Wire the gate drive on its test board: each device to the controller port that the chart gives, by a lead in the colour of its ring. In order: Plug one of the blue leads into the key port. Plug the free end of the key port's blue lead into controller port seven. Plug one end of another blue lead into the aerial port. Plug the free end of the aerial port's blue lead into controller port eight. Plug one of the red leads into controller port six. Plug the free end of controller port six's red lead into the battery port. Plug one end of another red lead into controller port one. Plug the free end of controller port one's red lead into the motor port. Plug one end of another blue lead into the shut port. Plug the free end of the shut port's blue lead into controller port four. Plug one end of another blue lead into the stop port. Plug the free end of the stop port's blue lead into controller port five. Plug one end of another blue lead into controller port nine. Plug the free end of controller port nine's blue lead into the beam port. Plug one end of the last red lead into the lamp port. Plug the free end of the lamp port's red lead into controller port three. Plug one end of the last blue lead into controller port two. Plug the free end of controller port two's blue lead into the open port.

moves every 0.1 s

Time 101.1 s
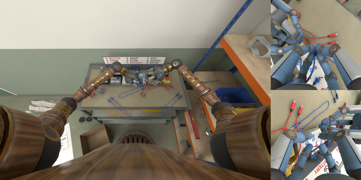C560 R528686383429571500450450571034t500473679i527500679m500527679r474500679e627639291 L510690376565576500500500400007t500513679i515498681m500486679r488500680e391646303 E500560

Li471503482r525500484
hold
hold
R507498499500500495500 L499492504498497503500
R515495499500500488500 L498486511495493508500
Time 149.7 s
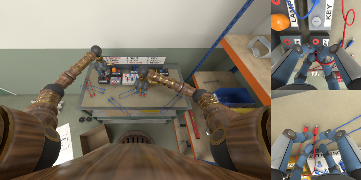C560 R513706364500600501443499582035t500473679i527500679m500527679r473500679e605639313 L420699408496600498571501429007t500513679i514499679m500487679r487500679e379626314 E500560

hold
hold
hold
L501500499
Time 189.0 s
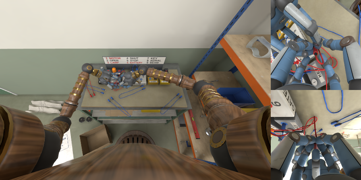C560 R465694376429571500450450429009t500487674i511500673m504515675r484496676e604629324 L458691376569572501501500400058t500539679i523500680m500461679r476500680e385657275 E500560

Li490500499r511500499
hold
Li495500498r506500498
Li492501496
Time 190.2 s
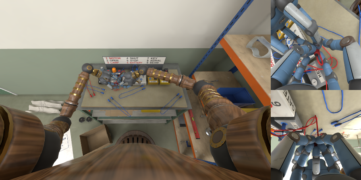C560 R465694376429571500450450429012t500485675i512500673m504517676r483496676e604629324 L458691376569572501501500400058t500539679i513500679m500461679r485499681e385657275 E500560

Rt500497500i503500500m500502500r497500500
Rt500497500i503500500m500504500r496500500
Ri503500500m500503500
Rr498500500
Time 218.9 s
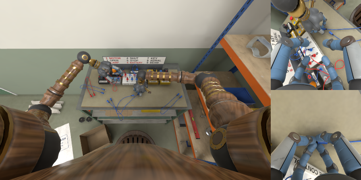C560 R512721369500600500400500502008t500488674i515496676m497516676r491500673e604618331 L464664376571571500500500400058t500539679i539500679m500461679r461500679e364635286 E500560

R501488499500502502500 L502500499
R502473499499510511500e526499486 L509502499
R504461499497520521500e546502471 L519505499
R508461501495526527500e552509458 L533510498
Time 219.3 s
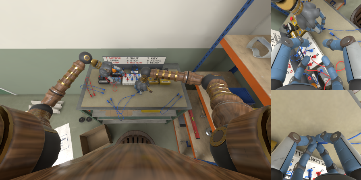C560 R512713369489599500401489512008t500488674i516496676m497516676r491500673e616618325 L466665376571571500500500400058t500539679i539500679m500461679r461500679e367636288 E500560

R509468502492527530500e545521447 L543515498
R510472506488527531500e534531442 L550518499
R513473511485527532500e522535442 L552520500
R514480514486522527500 L544517499
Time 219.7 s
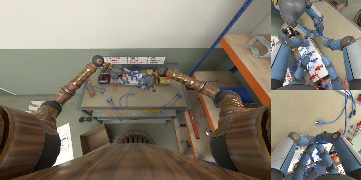C560 R514697372443582500432454558008t500488674i516496676m497515676r491500673e630629302 L487673377570571499500499400058t500539679i539500679m500461679r461500679e375640295 E500560

R513489514490514519500 L530511499
R508496510494507511500 L514505499
L504501499
hold
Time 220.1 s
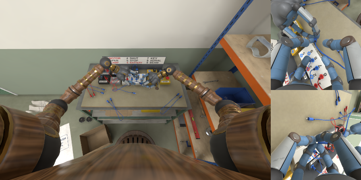C560 R517694376429570500450449571008t500488674i515496676m497515676r491499673e630635293 L496676376570571500500500400058t500539679i539500679m500461679r461500679e379642297 E500560

hold
hold
hold
hold
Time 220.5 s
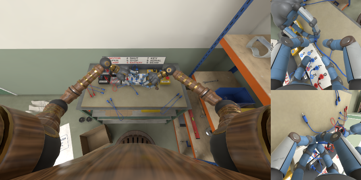C560 R517694376429570500450449570008t500488674i515496676m497515676r491499673e631635293 L496676376571571500500500400058t500539679i539500679m500461679r461500679e380642297 E500560

R499500499 L499500499
hold
hold
R499499499 L499499499
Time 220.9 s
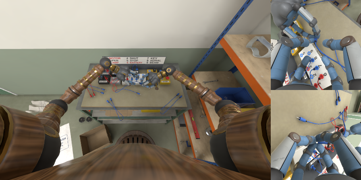C560 R517694376429571500450449570008t500488674i515496676m497515676r491499673e630635293 L496677376571571500500500400058t500539679i539500679m500461679r461500679e380642297 E500560

hold
hold
hold
hold
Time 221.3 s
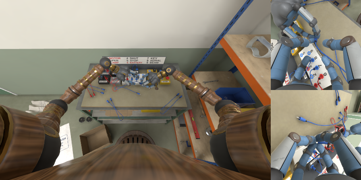C560 R517694376429571500450449570008t500488674i515496676m497515676r491499673e630635293 L496677377571571500500500400058t500539679i539500679m500461679r461500679e379642297 E500560

hold
hold
L504503498
L509507498500500501500
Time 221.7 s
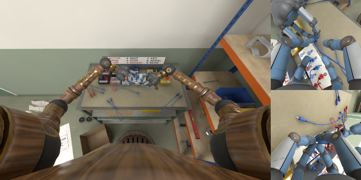C560 R517694376429571500450449570008t500488674i515496676m497515676r491499673e630635293 L496677376571571500500500400058t500539679i539500679m500461679r461500679e380643297 E500560

L518514498501500504500e510499512
L526520498501500505500e515499517
L527524499501499504500e518502514
L522522499
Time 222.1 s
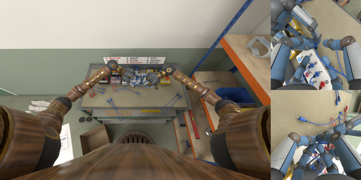C560 R517694376429571500450449570008t500488674i515496676m497515676r491499673e630635293 L505684376567575500500500400058t500539679i539500679m500461679r461500679e386643302 E500560

L513514499500500501500
L506507498500500501500
L501502499
hold
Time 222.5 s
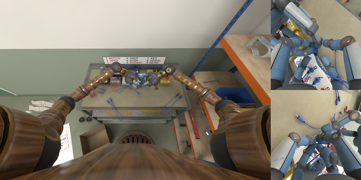C560 R517694376429571500450449570008t500488674i515496676m497515676r491499673e630635293 L510690376565576501501500400058t500539679i539500679m500461679r461500679e389644303 E500560

hold
hold
hold
Li489500501r511500501
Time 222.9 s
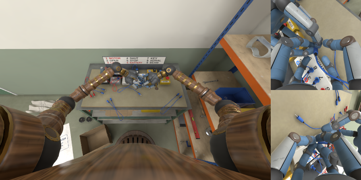C560 R517694376429570500450449570008t500488674i515496676m497515676r491499673e630635293 L510690376565576501501500400058t500539679i538500679m500461679r461500679e389644303 E500560

hold
Li489500501r511500501
Li489500500r511500500
Li489500500r511500500
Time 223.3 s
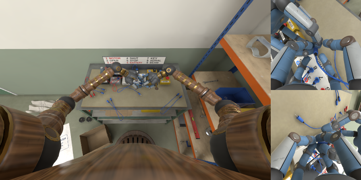C560 R517694376429571500450449570008t500488674i515496676m497515676r491499673e630635293 L510690376565576501501500400058t500539679i525500681m500461679r475500681e389644303 E500560

Li489500499r511500499
Li489500498r511500498
hold
hold
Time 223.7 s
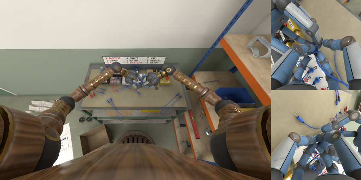C560 R517694376429571500450449570008t500488674i515496676m497515676r491499673e630635293 L510690376565576501501500400058t500539679i515500680m500461679r485500680e389644303 E500560

Li493500497r505500498
Li491499496r508500497
Li488499495r510500496
Ri491504495m503492496 Li487499493r512500494
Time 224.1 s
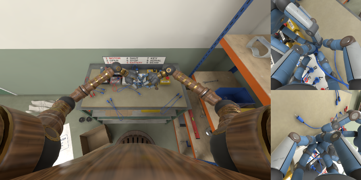C560 R517694376429571500450449570008t500488674i515496676m497515676r491499673e630635293 L510690376565576501501500400058t500539679i514500680m500461679r486500681e389644303 E500560

Rt500497501i496504498m503496498r497501501 Li485499492r514500493
Rt500491503i505504501m504505501r489501504 Li484500490r516500491
Rt500486504i511504503m504510503r483501506
Ri511504503m504511503r485500505
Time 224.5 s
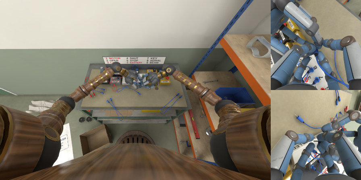C560 R517694376429570500450449570025t500477678i522499678m499522677r479500677e630635293 L510690376565576501501500400058t500539679i514500680m500461679r486500680e388644303 E500560

Ri510502503m503510503
Ri505501501m501505501
Ri504500501
Ri504500501m499501500
R500500498
R502500498i504499501
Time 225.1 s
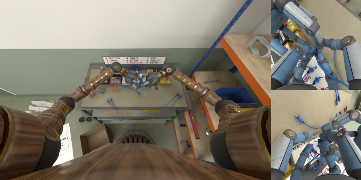C560 R517694376429570500450449570034t500473679i527501679m501527679r473500679e630635293 L510690376565576501501500400059t500540679i514500680m500461679r486500680e389644303 E500560

R509497499m499501501
R515494500
R517489506i500499500
R515484512i498500500m500499500
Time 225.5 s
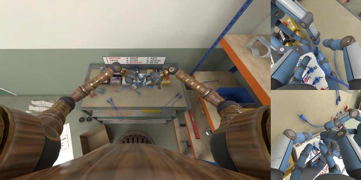C560 R523692378429570501450449570035t500473679i530500679m500528679r473500679e633634292 L510690376565576501501500400059t500539679i514500680m500461679r486500680e389644304 E500560

R514482516e504486514
R512483515i498500500
R507489509
hold
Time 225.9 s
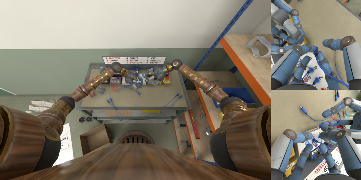C560 R528686384429570500450450570034t500473679i527500679m500527679r473500679e634629295 L510690376565576501501500400059t500539679i514500680m500461679r486500680e389644303 E500560

hold
hold
hold
hold
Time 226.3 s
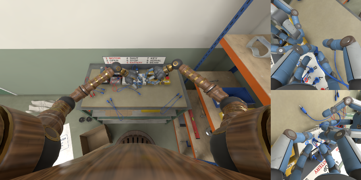C560 R528685384429570500450449570034t500473679i527500679m500527679r473500679e634629295 L510690376565576501501500400059t500539679i514500680m500461679r486500680e388644303 E500560

hold
hold
Lt500486503i497500498m500511501r504500497
R499499498 Li496501498r505500496
Lt500486503i494501497m500511501r507500495
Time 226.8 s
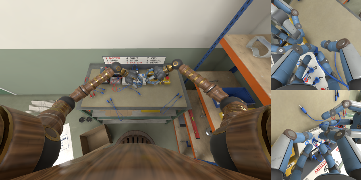C560 R528686383429570500450449570034t500473679i527500679m500527679r473500679e634629295 L510690376565576501501500400042t500529682i515500680m500468680r485500680e388644303 E500560

R499499499 Lt500483497i492501496m500511500r510500494
Li490500495m500511500r512500493
Li488500494m500511500r513500493
Lt500495499i486500493m500511498r515501493
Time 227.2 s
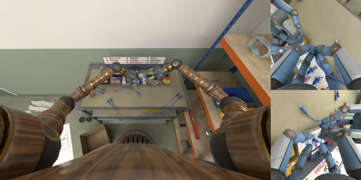C560 R528686384429570500450449570034t500473679i527500679m500527679r473500679e634629295 L510690376565576501501500400015t500515680i514500680m500480681r486499679e388644303 E500560

hold
hold
Lt500497498i497501498m500506498r502501499
Lt500495496i495501497m500509496r504502498
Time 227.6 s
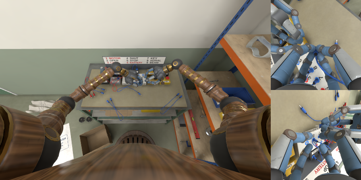C560 R528685384429570500450449570034t500473679i527500679m500527679r473500679e634629295 L510690376565576501501500400010t500514681i515500680m500484681r486499680e388644303 E500560

Lt500493494i493502496m500512494r505502497
Lt500491493i490501495m499513493r508502496
Lt500495497i493500496m500508496r507500496
Lt500487493i481499489m500520488r519500489
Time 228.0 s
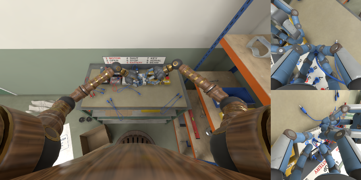C560 R528686384429570500450449570034t500473679i527500679m500527679r473500679e634629295 L510690376565576501501500400009t500515679i514500680m500486680r486500680e388644303 E500560

Lt500479488i471500480m500530479r530500480
Lt500476485i467500476m500534475r534500476
Li467500477
Lm500533476r533500477
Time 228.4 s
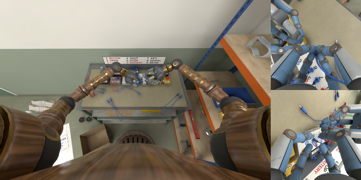C560 R528686384429570500450449570034t500473679i527500679m500527679r473500679e634629295 L510690376565576501501500400007t500514679i513500679m500487680r487500679e388644303 E500560

hold
hold
hold
hold
R507499502 L502494501499499502500
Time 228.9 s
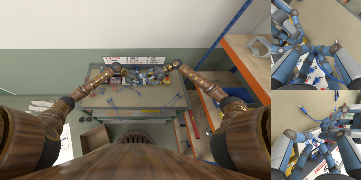C560 R528686384429570500450449570034t500473679i527500679m500527679r473500679e634629295 L510690376565576501501500400007t500514679i513500679m500487680r487500679e388644303 E500560

R517498506 L507488506497496504500
R531496511 L516488515494492509500
R540496515e507490502 L524491523492488514500
R544496517e507488504 L528492526492486517500
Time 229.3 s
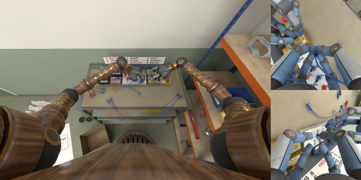C560 R540684389429571500450449570034t500473679i527500679m500527679r473500679e637627295 L516686383555584500512492401007t500514679i513500679m500487680r487500679e397637318 E500560

R542496516e505490505 L528494526493484518500
R540495515e503490506 L527495525493482519500
R539495514e502490508 L525496524494481518500e557461542
R537495514e501490509 L524498523496482517500e559460536
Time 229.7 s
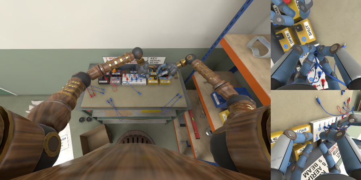C560 R558683395429570500450449570034t500473679i527500679m500527679r473500679e639623295 L527685394529596500540488409007t500514679i513500679m500487680r487500679e418621337 E500560

R535496513e500491511 L523501523498483517500e564466527
R535496513e500490512 L523502523498483517500e571470519
R538496514e499489514 L520510520499484515500e570478510
R541495515e497487516 L516521516501487513500e565487500
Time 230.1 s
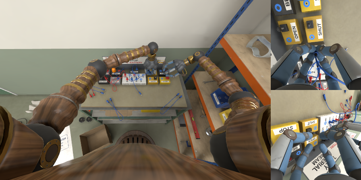C560 R572682401429570500450449570034t500473679i527500679m500527679r473500679e640618299 L535686404507600500561496421007t500514679i513500679m500487680r487500679e446608346 E500560

R539495515e495486518 L511528512501489511500e561493493
R529496512 L504524507502493506500e542499493
R520497507 L498518502502498502500e520503494
R508497503 L495511499
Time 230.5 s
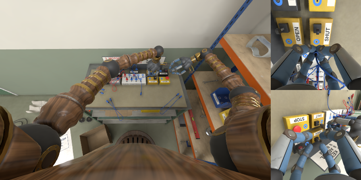C560 R588681408429570500450449570034t500473679i527500679m500527679r473500679e638614303 L539698408494600501571505430007t500514679i513500679m500487680r487500679e461607343 E500560

R501498500
hold
hold
hold
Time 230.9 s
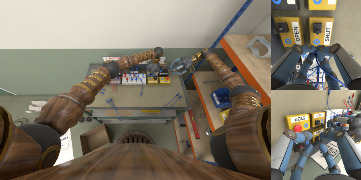C560 R590681408429570500450449570034t500473679i527500679m500527679r473500679e639613304 L539699408494600501571505430007t500514679i513500679m500487680r487500679e462608343 E500560

hold
hold
L497498498
hold
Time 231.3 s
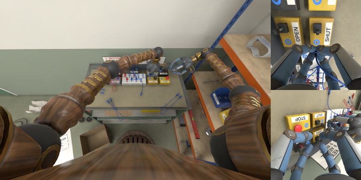C560 R589681408429570500450449570034t500473679i527500679m500527679r473500679e638613304 L539699408494600502571505430007t500514679i513500679m500487680r487500679e461608343 E500560

hold
hold
hold
L499506498
